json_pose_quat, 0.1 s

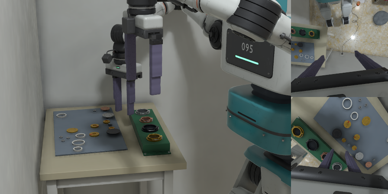R 321 -434 868, 0 0 -100, 38 -93 0, 48. L 440 -16 1088, 0 0 -100, 0 100 0, 128. Base. Camera 902 1015 1414, -39 -87 -31, -91 42 -1
{"right": {"position": [0.321, -0.434, 0.868], "rotation": [0.001, -0.981, -0.192, 0.002], "gripper": 0.048}, "left": {"position": [0.440, -0.016, 1.088], "rotation": [0.001, -0.001, 1.000, 0.000], "gripper": 0.128}, "base": [0.000, 0.000, 0.000]}

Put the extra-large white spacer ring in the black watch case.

{"right": {"position": [0.340, -0.427, 0.867], "rotation": [-0.001, -0.964, -0.265, 0.001]}, "left": {"rotation": [0.000, -0.001, 1.000, 0.000]}}
